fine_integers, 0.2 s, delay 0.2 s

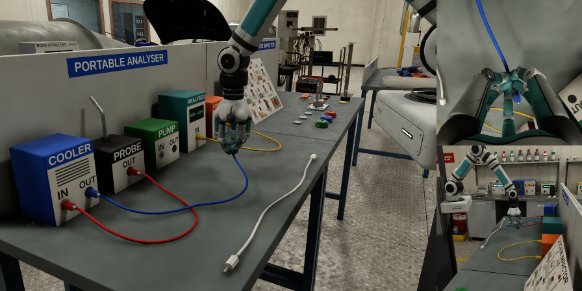R 520 -168 88, 0 -2 -100, 64 -77 2, 8, tips 0 -11 145, 14 -5 146, 7 12 145, -8 7 144, -3 -2 141. Base. Camera 404 775 419, 16 -93 -32, -99 -17 0
52009,-16839,8823,29345,10683,-63,790,0,-1103,14479,1384,-522,14564,668,1187,14487,-848,733,14442,-253,-151,14065,0,0,0

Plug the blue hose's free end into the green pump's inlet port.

56469,-16019,8282,27338,14847,141,2695,0,1543,12468,-2325,796,11209,-1405,-1962,11254,1542,-2022,11223,2384,829,11500,5,-4,-1
